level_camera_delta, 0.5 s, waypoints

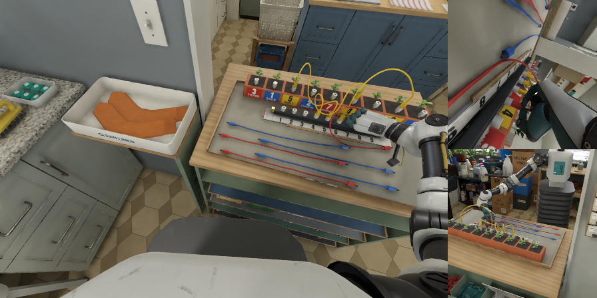R 508 549 497, 13 36 92, -99 4 12, 0, tips 16 39 104, 19 56 108, 6 45 62, -10 41 57, -22 42 51. Base. Head 3 57. Camera 631, 0 85 53, 100 0 0

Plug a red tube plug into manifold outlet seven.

R501501498499500499500t503512493i502484490m500500500r500502499l501499500 B500499500
